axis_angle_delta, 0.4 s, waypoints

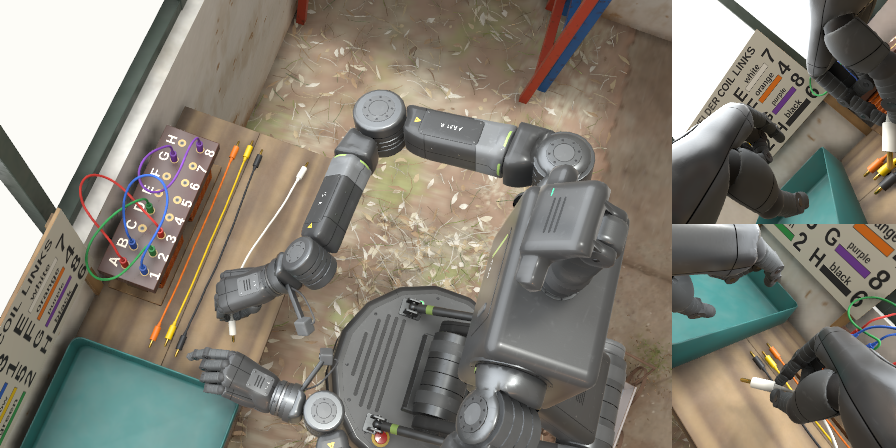R 485 150 118, 11 16 -98, 88 45 17, 0, tips 15 38 124, 16 56 125, 6 44 66, -10 42 58, -21 41 53. L 486 260 157, 74 12 -67, -67 21 -71, 43, tips 15 -7 125, 15 -86 126, 6 -44 74, -10 -40 66, -21 -39 59. Base. Camera 341 439 1509, 1 -35 -94, -94 -32 10

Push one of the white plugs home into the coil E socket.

right position: 0.7 -1.0 4.1; rotation: -0.51 -0.57 0.64 18.8; thumb: 0.0 0.5 -0.1; index: 0.1 -0.5 -0.2; middle: 0.0 0.0 0.1; ring: 0.0 0.0 0.1; little: 0.0 0.0 0.1
left position: -0.6 2.3 1.1; rotation: -0.83 0.37 -0.43 0.1; gripper: 1.8; thumb: 0.0 -1.6 0.0; index: 0.0 2.0 0.0; middle: 0.0 0.0 0.0; ring: 0.0 0.0 0.0; little: 0.0 0.0 0.0
base: 0.0 0.0 0.0
